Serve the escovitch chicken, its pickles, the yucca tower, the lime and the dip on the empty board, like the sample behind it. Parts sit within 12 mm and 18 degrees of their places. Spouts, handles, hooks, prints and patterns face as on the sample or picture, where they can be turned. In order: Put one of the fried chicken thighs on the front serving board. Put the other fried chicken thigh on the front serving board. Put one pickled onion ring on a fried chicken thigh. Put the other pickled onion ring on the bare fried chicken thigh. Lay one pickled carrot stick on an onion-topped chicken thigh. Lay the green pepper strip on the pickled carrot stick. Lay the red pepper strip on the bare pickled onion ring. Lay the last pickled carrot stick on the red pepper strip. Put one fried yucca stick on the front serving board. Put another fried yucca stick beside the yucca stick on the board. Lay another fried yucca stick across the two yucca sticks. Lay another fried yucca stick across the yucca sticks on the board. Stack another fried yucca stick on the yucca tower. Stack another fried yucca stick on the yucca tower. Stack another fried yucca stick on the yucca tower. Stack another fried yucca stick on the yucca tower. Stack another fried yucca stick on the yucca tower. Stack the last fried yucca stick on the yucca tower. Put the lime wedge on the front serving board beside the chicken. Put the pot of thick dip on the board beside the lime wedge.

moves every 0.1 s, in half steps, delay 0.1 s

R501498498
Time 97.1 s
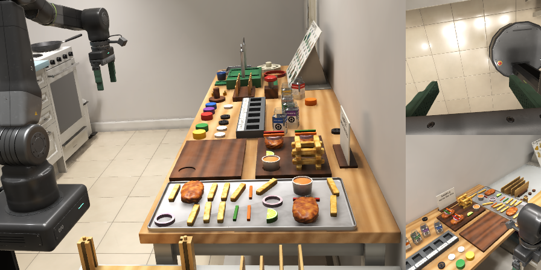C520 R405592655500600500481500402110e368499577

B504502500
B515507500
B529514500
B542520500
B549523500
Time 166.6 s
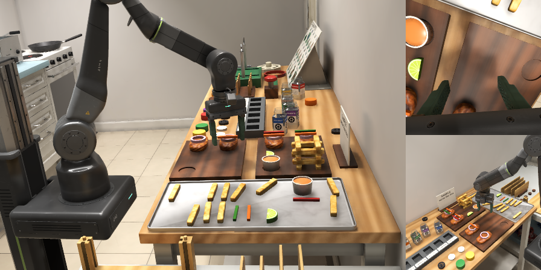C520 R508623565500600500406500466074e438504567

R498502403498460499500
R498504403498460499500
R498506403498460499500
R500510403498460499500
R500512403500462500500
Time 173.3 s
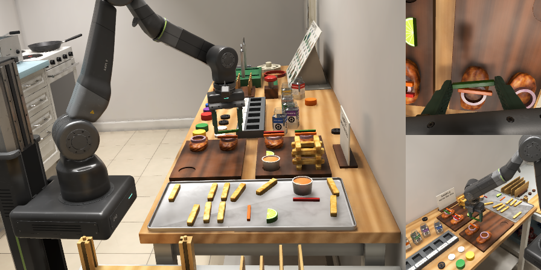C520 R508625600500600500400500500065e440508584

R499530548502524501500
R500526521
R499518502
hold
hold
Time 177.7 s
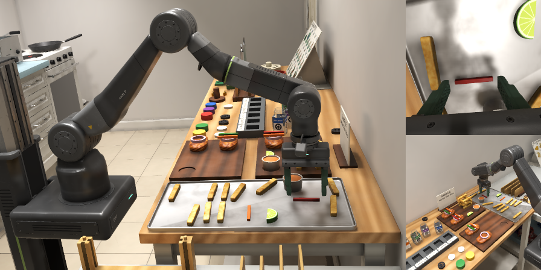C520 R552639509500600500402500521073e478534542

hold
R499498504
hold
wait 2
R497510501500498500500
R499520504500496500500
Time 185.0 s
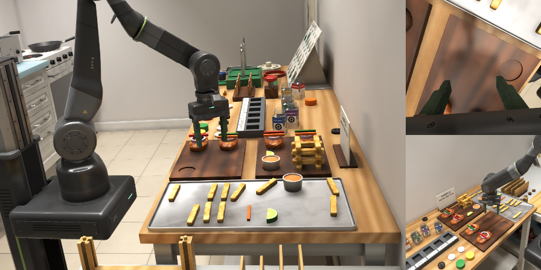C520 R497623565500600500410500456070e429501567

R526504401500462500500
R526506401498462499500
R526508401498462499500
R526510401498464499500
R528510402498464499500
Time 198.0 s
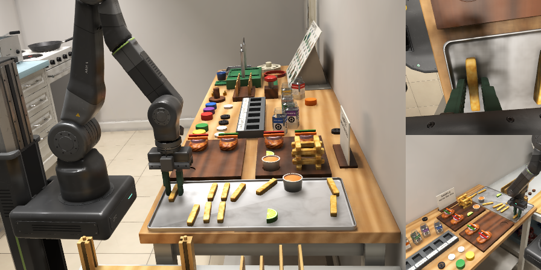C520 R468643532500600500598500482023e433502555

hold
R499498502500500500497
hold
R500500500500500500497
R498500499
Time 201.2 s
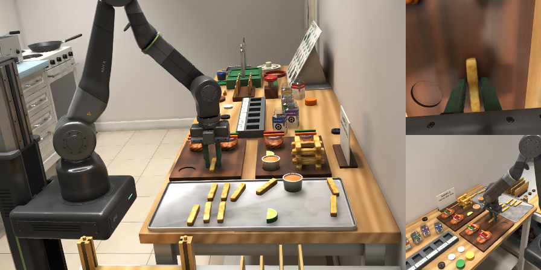C520 R495641566500600500599500486023e442506571

R500468494
R505454472
R509450446500502500500
R515460423
R519478409500502500500
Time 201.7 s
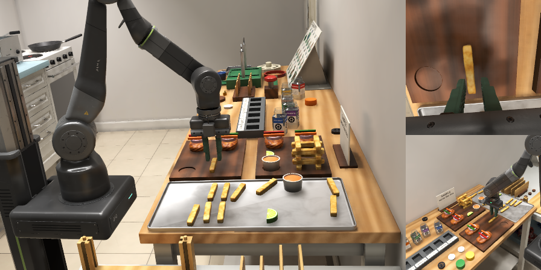C520 R496631559501600500599499486023e435503565

R520496401499504502500
R520508401
R518522411500502500500
R516532425500502500500
R509534453498504499500
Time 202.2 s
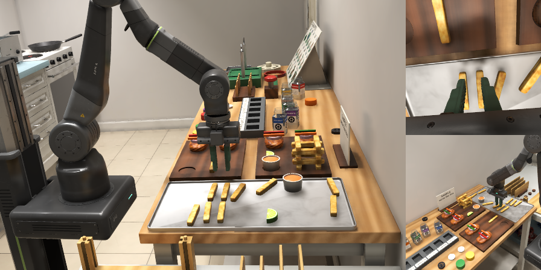C520 R502632534500600501599500483023e444507555

R502526480
R499514496
R498504499
hold
hold
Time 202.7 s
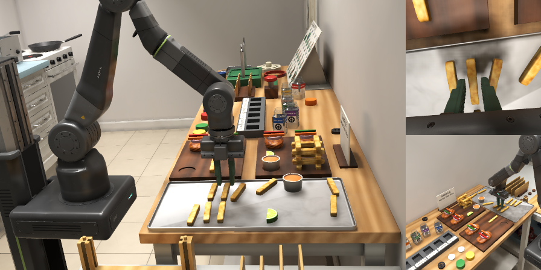C520 R503637529500600500598500482023e447508554

hold
R497508501500498500500
R497518501
R497526501500498500500
R497528501
R497518501
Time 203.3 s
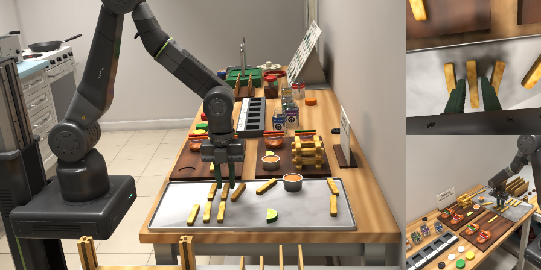C520 R503642529500600500599500483023e451511553

hold
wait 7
R498498499500500500497
R498498499500500500496
hold
hold
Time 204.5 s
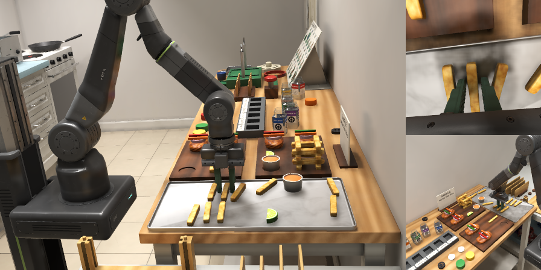C520 R503643529500600500599500483019e452511553

R497498501500500500497
hold
R497500501500500500497
R498500499
hold
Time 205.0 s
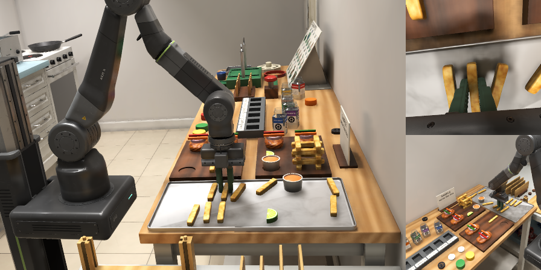C520 R503643529500600500599500483014e452511553

hold
R497490501
R497472501
R501454517
R506444546
R511450577501498498500
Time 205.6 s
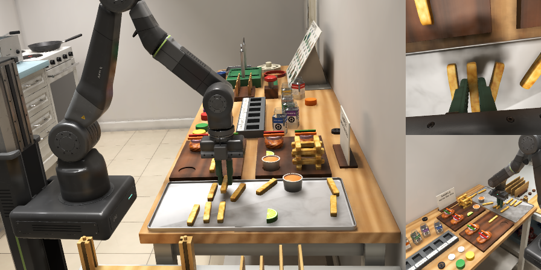C520 R503635534500600500599500483014e445507556

R514468599
R513490607500498500500
R515508608500496500500
R513522595
R510536573502498501500
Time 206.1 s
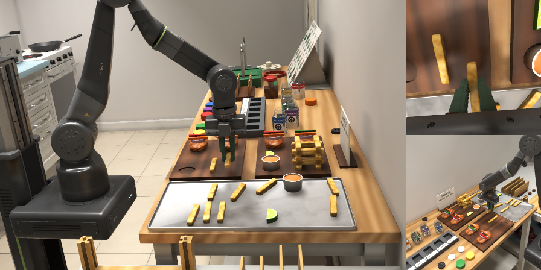C520 R507633561500600499599500486014e444507568

R505540544
R503534518
R499520504
hold
hold
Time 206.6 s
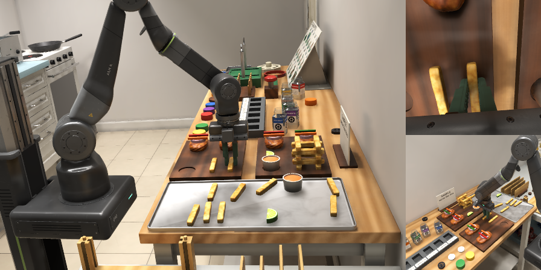C520 R508640567500600500599500486014e450510571

R496500499500500500509
hold
hold
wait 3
R501496498
R501482498
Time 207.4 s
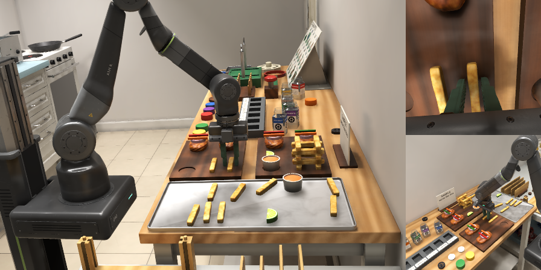C520 R508640567500600500599500486023e450510571

R498464493
R498452468500504500500
R501448437500510500500
R504462411500514500500
R506478397500516500500
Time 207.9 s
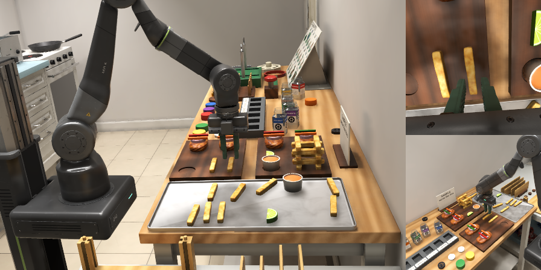C520 R509630558500600500598500481023e443506565

R506496392500516500500
R505508394500516500500
R504522403498516499500
R504534417498516499500
R500536448498516499500
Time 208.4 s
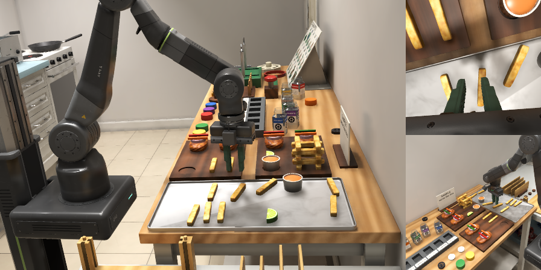C520 R510632530500600500594500467023e449510553

R500530475498514499500
R498516493
hold
hold
hold
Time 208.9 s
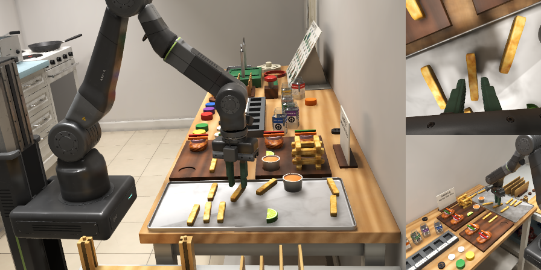C520 R511637525500600500592500460023e452511551

R499508502
R499518504500502500500
R497526501
R497526501
R497516501
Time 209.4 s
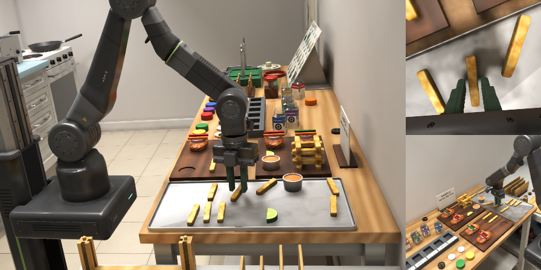C520 R511642525500600500591500459023e456514551

hold
hold
R500498500500500500497
R500498500500500500496
hold
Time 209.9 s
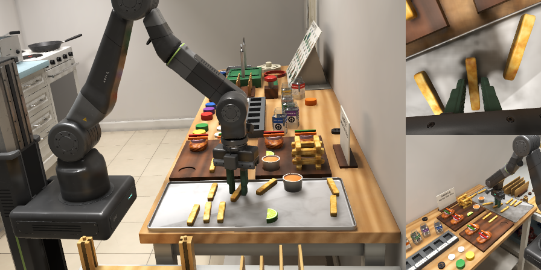C520 R511643525500600500591500459023e456514551

hold
R498500499500500500497
hold
R498498499500500500497
R497498501
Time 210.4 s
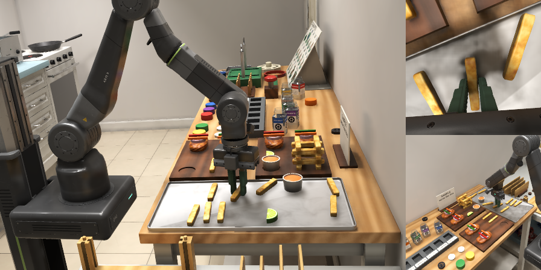C520 R511643525500600500591500459014e456514551

R497496501
R499482502
R498466506
R493456521501510498500
R491454539501522498500
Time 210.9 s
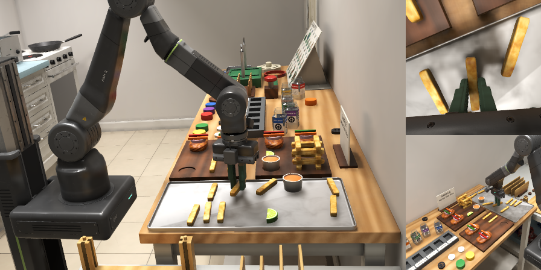C520 R510637527500600500590500456014e452511552

R488460555500534500500
R488470561500544500500
R487480565500554500500
R485484567502562501500
R484490568502566501500
